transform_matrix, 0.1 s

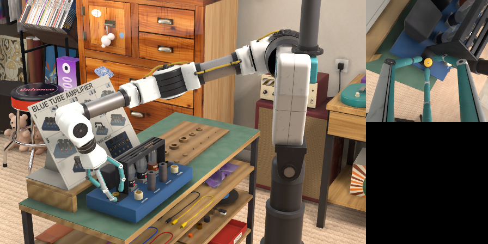R 550 9 75, -29 -30 -91, -93 32 20, 33, tips 0 -22 199, 21 12 200, -20 12 199. Base. Camera 117 1662 992, 12 -92 -37, -99 -13 1
matrix: -0.230 -0.928 -0.294 0.550 -0.899 0.318 -0.300 0.009 0.372 0.196 -0.908 0.075; gripper: 0.033; thumb: 0.000 -0.022 0.199; index: 0.021 0.012 0.200; middle: -0.020 0.012 0.199
base: 0.000 0.000 0.000

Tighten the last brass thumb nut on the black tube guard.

matrix: 0.348 -0.934 -0.085 0.549 -0.864 -0.284 -0.416 0.010 0.365 0.218 -0.905 0.075; gripper: 0.034; thumb: 0.000 -0.024 0.200
